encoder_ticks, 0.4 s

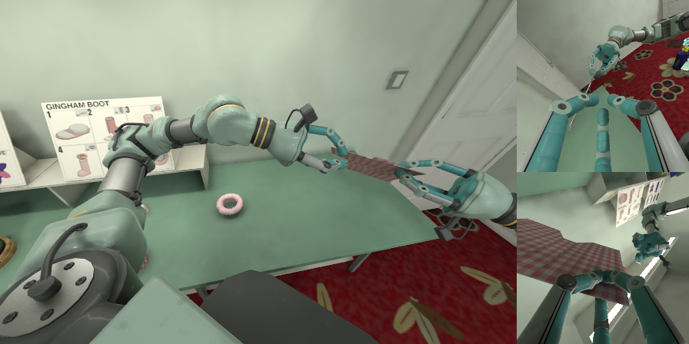R joints 52 47 -38 106 -64 52 80, 513 -89 380, 18 98 -1, -59 11 80, 0, tips 0 -6 145, 3 4 145, -10 2 146. L joints 83 55 -61 135 -111 47 -78, 436 45 416, 39 -86 -32, -91 -42 3, 15, tips 0 16 147, 13 -8 146, -14 -7 146. Torso joints 365. Base. Head 30 40. Camera 100 42 629, 66 38 -65, 50 -87 0
2644,2587,1614,3258,1314,2639,2953,0,0,-6,145,3,4,145,-10,2,146,2991,2679,1354,3586,781,2582,1161,15,0,16,147,13,-8,146,-14,-7,146,365,0,0,2048,2388,2503

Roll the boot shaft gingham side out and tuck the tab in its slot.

2641,2585,1616,3258,1316,2637,2948,22,0,13,133,-19,-11,125,19,-10,125,3000,2652,1348,3595,731,2600,1203,17,0,16,147,14,-8,147,-14,-8,146,365,0,0,2048,2387,2505
